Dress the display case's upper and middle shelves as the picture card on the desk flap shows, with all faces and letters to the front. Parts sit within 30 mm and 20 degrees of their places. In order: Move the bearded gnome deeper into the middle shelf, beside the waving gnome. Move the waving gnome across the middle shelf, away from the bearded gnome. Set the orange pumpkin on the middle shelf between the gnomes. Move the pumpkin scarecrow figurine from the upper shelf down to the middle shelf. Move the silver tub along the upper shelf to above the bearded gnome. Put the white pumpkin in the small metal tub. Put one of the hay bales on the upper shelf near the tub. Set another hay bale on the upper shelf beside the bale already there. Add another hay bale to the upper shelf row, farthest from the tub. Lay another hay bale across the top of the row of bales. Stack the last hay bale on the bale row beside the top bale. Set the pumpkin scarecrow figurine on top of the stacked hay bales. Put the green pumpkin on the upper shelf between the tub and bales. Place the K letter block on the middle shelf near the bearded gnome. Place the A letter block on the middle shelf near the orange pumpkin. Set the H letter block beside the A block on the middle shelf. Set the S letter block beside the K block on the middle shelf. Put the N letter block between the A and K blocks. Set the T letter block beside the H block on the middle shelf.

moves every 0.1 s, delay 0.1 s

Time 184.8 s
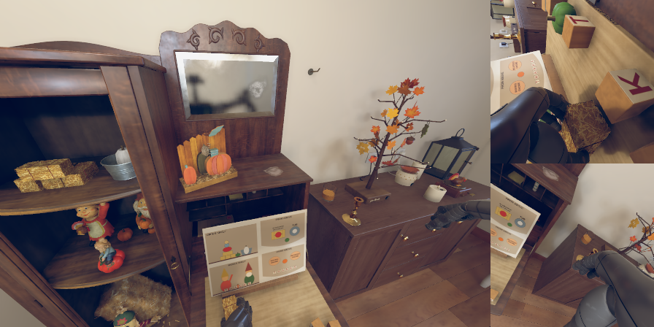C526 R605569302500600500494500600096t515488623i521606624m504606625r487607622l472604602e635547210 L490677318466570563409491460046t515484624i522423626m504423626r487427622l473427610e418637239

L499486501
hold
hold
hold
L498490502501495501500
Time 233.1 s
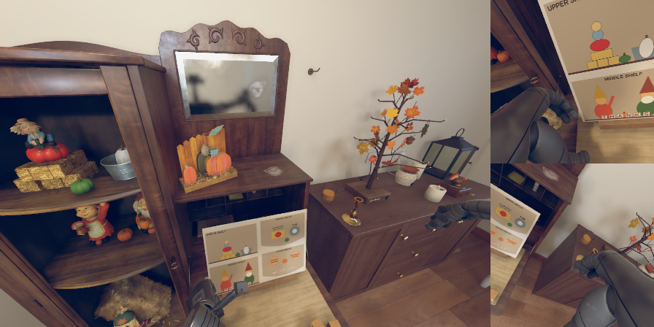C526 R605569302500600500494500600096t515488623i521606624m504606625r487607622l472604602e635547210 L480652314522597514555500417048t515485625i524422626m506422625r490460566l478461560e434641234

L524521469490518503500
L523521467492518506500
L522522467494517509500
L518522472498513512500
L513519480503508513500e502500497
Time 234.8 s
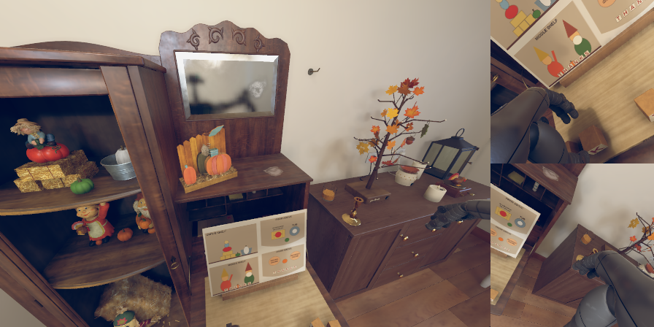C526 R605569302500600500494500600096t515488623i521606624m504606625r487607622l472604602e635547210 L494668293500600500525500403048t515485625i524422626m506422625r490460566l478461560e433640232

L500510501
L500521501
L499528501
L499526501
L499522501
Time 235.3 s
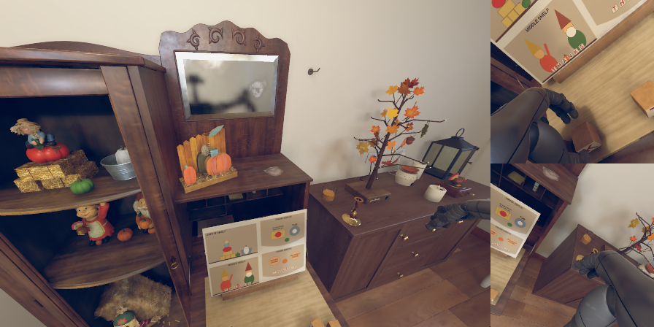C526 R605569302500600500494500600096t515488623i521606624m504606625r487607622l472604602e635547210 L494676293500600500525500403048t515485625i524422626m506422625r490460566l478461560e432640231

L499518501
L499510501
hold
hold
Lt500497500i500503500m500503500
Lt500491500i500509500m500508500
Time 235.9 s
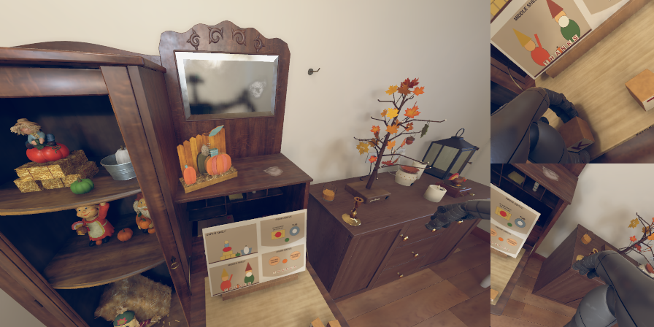C526 R605569302500600500494500600096t515488623i521606624m504606625r487607622l472604602e635547210 L494682293500600500525500403048t515484625i524422626m506422625r490460566l478461560e431640230

Lt500488500i500512500m500512500
Lt500497500i500502500m500501500
Lt500493498i499503499m500503499r500500498l501499498
Lt501488497i499506498m500505498r500500497
Lt501487497i499507498m500507498l501500497
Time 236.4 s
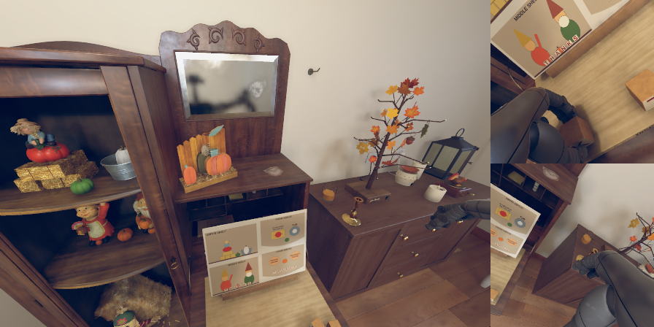C526 R605569302500600500494500600096t515488623i521606624m504606625r487607622l472604602e635547210 L494682293500600500525500403032t515476624i524430626m506429625r490460566l479461559e431640230

Lt501487497i499508498m500507498r500500497l501500497
L499499501r500500497
L499491501r500500497l500500498
L499484501r500500497l500500498e500500503
L500480501e501500504
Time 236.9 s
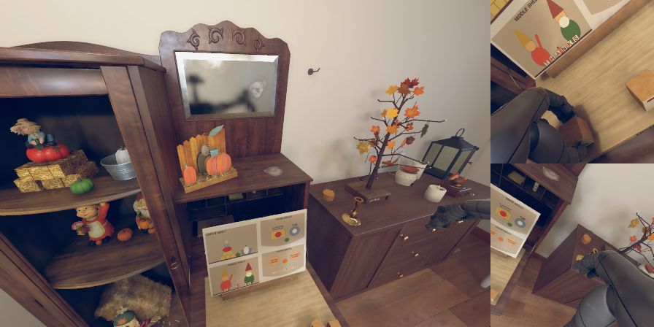C526 R605569302500600500494500600096t515488623i521606624m504606625r487607622l472604602e635547210 L494680293500600500525500403029t515475624i523431625m507430625r490460560l479461555e431640230

L499483501i500507499r500499497l500499498e502501503
L499489500e502501501
hold
Lm499506498r500499499l500499499
hold
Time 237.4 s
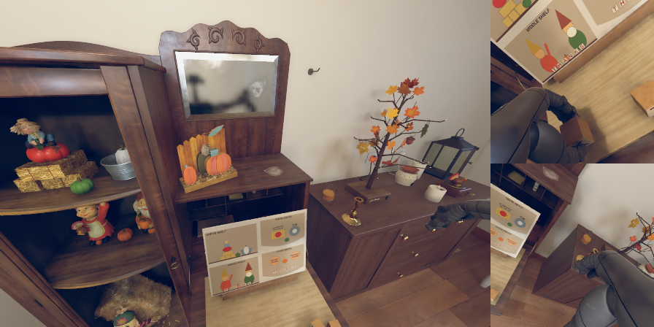C526 R605569302500600500494500600096t515488623i521606624m504606625r487607622l472604602e635547210 L494674293500600500525500403029t515475624i524431625m507430625r490459557l478459552e432640231

hold
L495492505496502499500r500499499l500499499
L488483508492504499500
L474478515491505501500
L462479520492505504500
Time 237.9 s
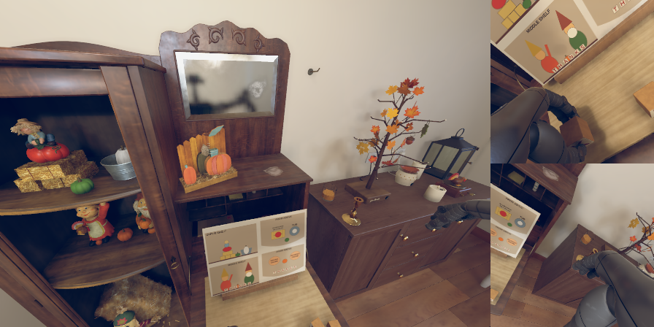C526 R605569302500600500494500600096t515488623i521606624m504606625r487607622l472604602e635547210 L492672294501600495523495403029t515475624i524431625m506430625r490458556l478458551e431640233

L453481524495504505500e474494521
L450483524498502506500e469492519
L447485524500500506500
L446486524503498504500
L445486524505495502500
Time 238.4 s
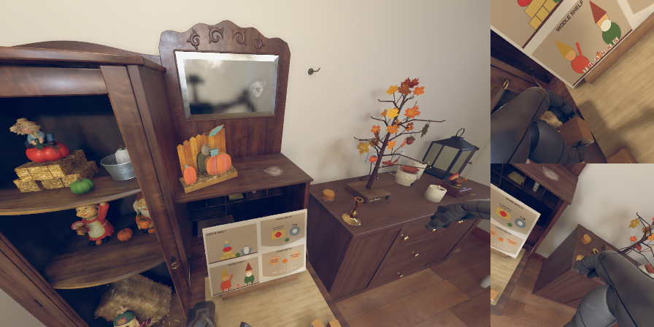C526 R605569302500600500493500600096t515488623i521606624m504606625r487607622l472604602e635547210 L471663304492599488518490402029t515475624i524431625m506430625r490458556l478458551e418637241

L446487523506494500500
L446487523506494499500
L445488523507494499500e462477493
L445489523506496501500
L445490523505498503500
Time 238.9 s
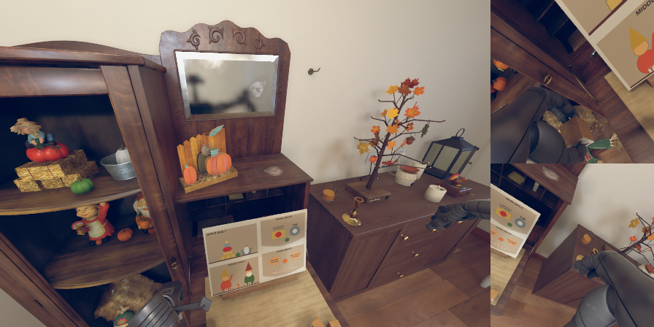C526 R605569302500600500494500600096t515488623i521606624m504606625r487607622l472604602e635547210 L444656315493600497527499404029t515475624i524431625m506430625r490458556l478458551e401629239

L447491525503500504500
L450492526502501505500
L451493529501502504500
L451493532500503503500
L453493536500503501500
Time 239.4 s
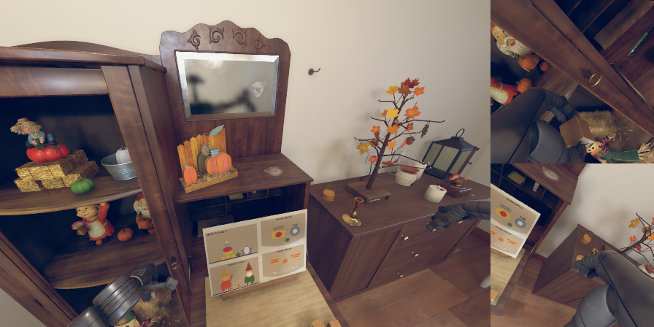C526 R605569301500600500494500600096t515488623i521606624m504606625r487607622l472604602e635547210 L419652328487599502527505404029t515475624i524431625m506430625r490458556l478458551e387617239

L455493540501502499500
L458493543501501496500
L459493545501500494500
L463494544500500492500
L469497540499499492500
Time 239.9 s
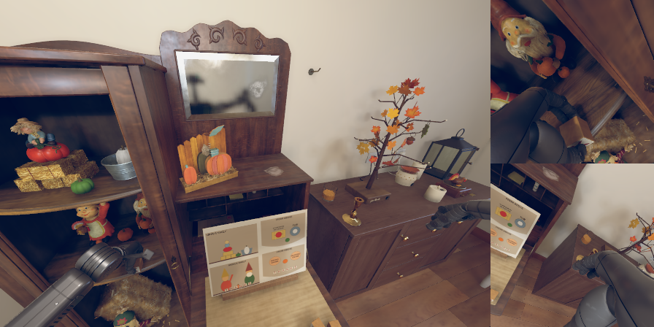C526 R605569301500600500494500600096t515488623i521606624m504606625r487607622l472604602e635547210 L398649347490599503524505403029t515475624i524431625m506430625r490458556l478458551e381610248

L479502529499499494500
L489508517498499496500
L496513507499499498500
L499516502
L500516500500500500500
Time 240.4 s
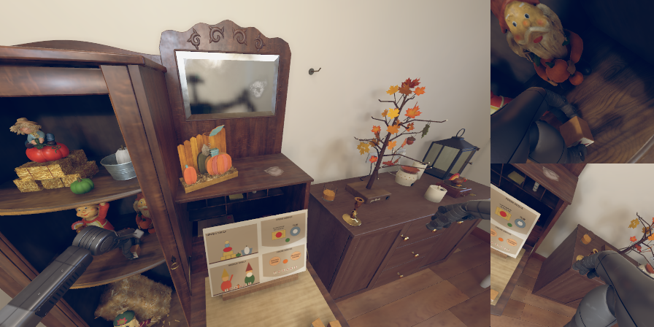C526 R605569301500600500494500600096t515488623i521606624m504606625r487607622l472604602e635547209 L389651359500600500526500403029t515475624i524431625m506430625r490458556l478458551e383609258

L501513500
L500507500
hold
hold
Lt501493499i499504499m500503499
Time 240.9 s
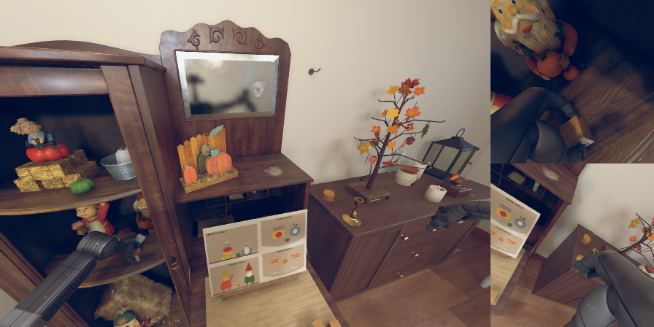C526 R605569301500600500494500600096t515488623i521606624m504606625r487607622l472604602e635547209 L388656359500600500526500403031t515477624i524431626m506430625r490458556l478458551e384611258

Lt500501500i500501500m500501500
Li500499500m500499500
Lt500501500i500498500m500498500
Lt500501500i500497500m500497500
Lt500502500i500497500m500497500
Lt500507500i500493500m500494500r500500503l501502503
Lr500501504l500501503
Lr500503504l500501503
Lr500501505l501503503
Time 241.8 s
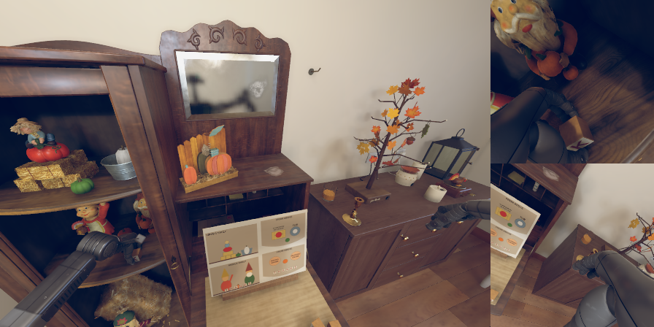C526 R605569301500600500494500600096t515488623i521606624m504606625r487607622l472604602e635547209 L388656359500600500526500403044t515483624i524423626m506423625r490458559l478459553e384611258

Lm500499500r500501505l501502504
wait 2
Lr500500502l500500502
L500499501
hold
L500494501
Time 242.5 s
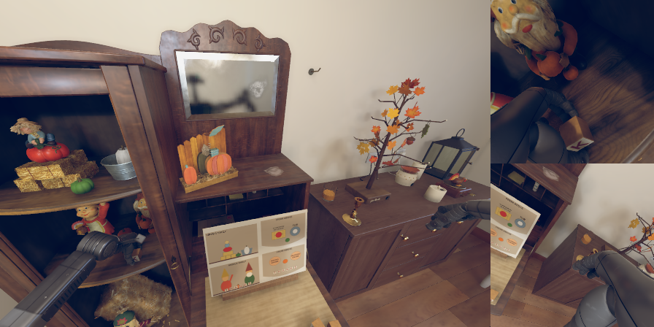C526 R605569301500600500494500600096t515488623i521606624m504606625r487607622l472604602e635547209 L389656359500600500526500403048t515484624i524422626m506422625r490460566l479461559e384611258

L500486500
L500478500500500499500
L501475499500501499500
L505478493500502498500e490488496
L511483483498502497500
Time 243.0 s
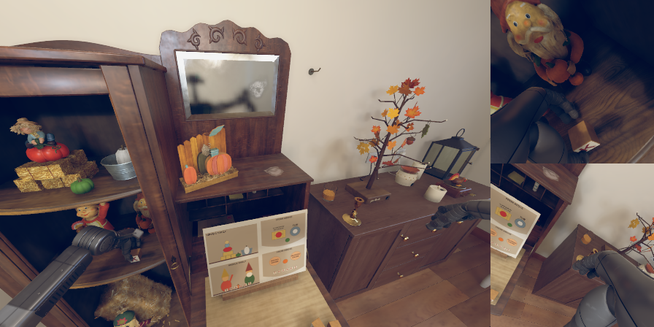C526 R605569301500600500494500600096t515488623i521606624m504606625r487607622l472604602e635547209 L389649359501600500526500403048t515484624i524422626m506422625r490460566l479461559e383608258

L520490473496501497500
L529494464494500498500
L535497460492498500500
L539499458491497501500
L542502460490497501500
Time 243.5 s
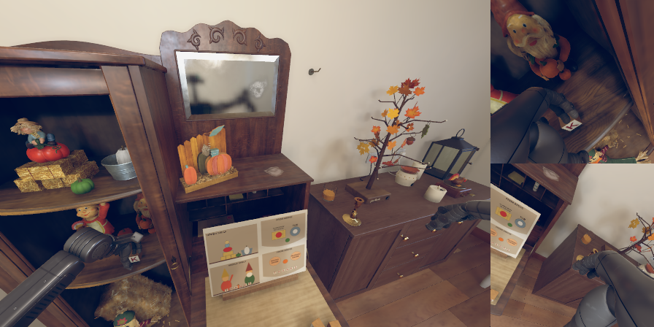C526 R605569301500600500494500600096t515488623i521606624m504606625r487607622l472604602e635547209 L401644343503600492525492404048t515484624i524422626m506422625r490460566l479461559e378605250

L544505463490497502500
L546507467491496503500
L548508469493496503500
L549510472494497503500
L549512473495498503500
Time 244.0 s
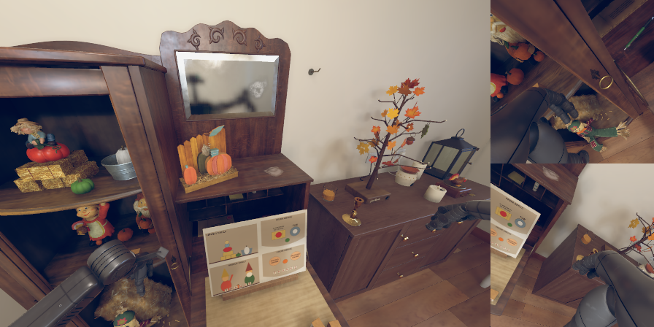C526 R605569301500600500494500600096t515488623i521606624m504606625r487607622l472604602e635547209 L421646327500598480531481407048t515484624i524422626m506422625r490460566l479461559e383611251

L551515474497500502500
L550517475499501501500
L550518474502503500500
L549519473503504500500
L548519473504505500500
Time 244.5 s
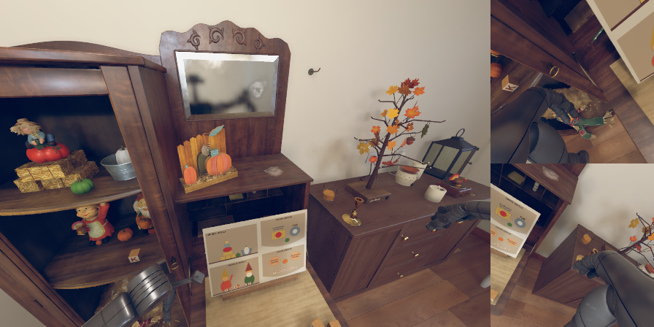C526 R605569301500600500494500600096t515488623i521606624m504606625r487607622l472604602e635547209 L445654313497597477532479408048t515484624i524422626m506422625r490460566l479461559e395623253

L549519472505506500500
L548519471505505500500e527518490
L548517471505504502500e531518492
L546516471505503504500e535518493
L543514473506502506500e538517493
